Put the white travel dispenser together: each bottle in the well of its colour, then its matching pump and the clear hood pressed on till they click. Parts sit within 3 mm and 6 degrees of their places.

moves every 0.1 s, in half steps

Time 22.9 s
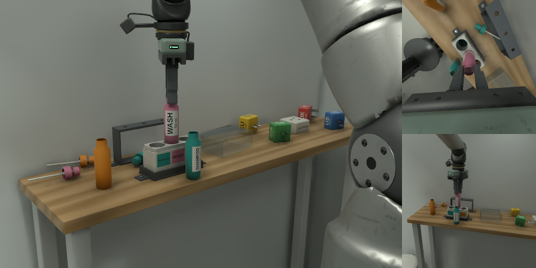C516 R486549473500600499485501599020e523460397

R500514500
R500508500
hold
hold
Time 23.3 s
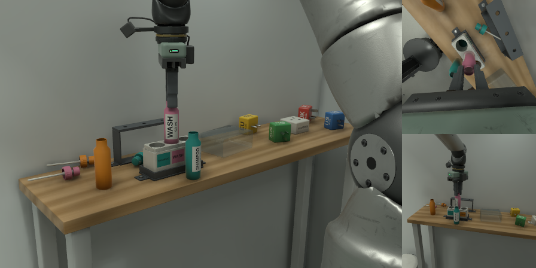C516 R486551473500600499485501599020e522461397

R500518500
R500536500
R498546500
R500544500
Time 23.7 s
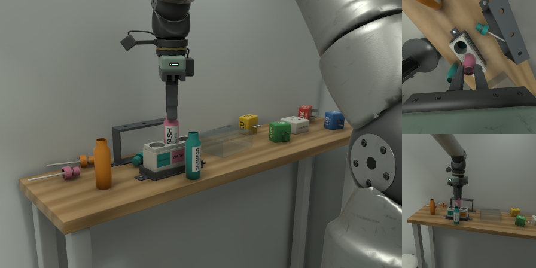C516 R486559473500600499485501599020e522463399

R500534500
R500522500
R500514498
R500508500500500498510
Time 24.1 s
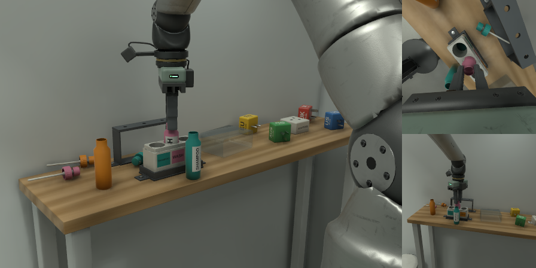C516 R486563473500600499485501599020e521464401

R500502500500500498508
hold
hold
hold
hold
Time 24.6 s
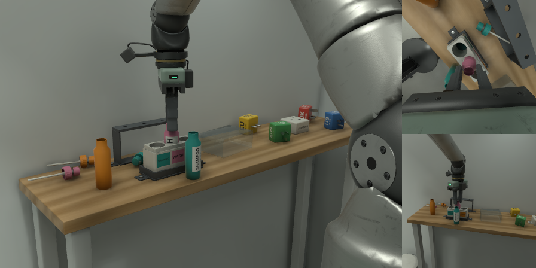C516 R486564473501600499485501599028e521464401

R500486500
R502470496502496500500
R520454482502486500500
R538452466500476500511
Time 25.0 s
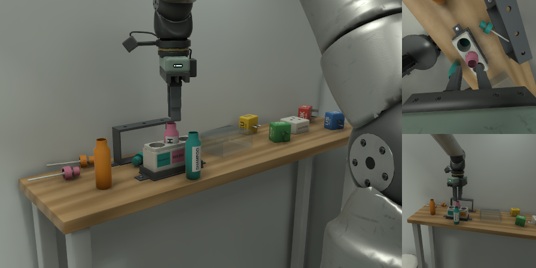C516 R489556470500600500478500598028e523461397

R552472456500470502500
R552500454500470500500
R534518470500480500500
R514522486500490500500
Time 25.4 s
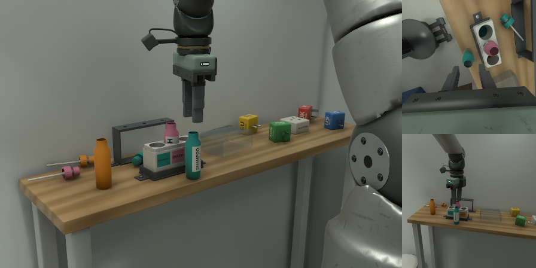C516 R497557462500600500461500592039e530454390

R502516496
hold
hold
hold
R500514500
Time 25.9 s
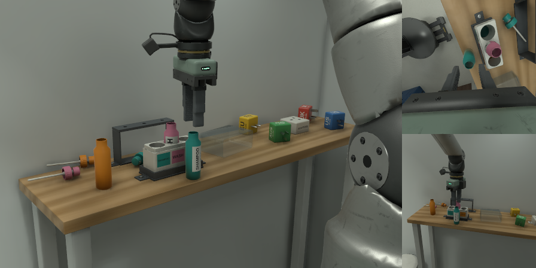C516 R498558462500600500460500592039e530454391

R500528500
R500534502
R500530500
R500520500
